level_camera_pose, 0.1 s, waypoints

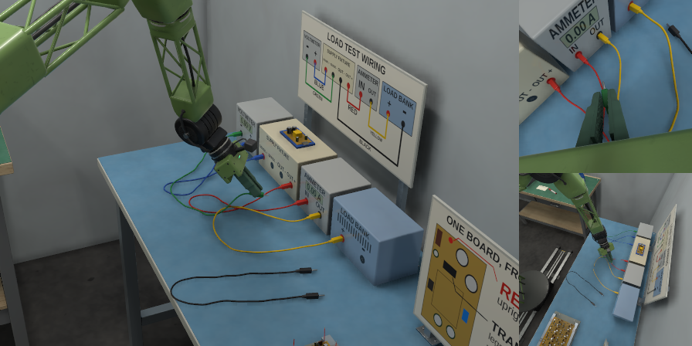R 18 937 1512, 63 77 -10, -14 -1 -99, 10. Base. Camera 1015, 1 50 87, 100 -2 0
R505734628563577490486499401010 B500500500

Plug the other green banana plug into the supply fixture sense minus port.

R504734639564577501501500400000
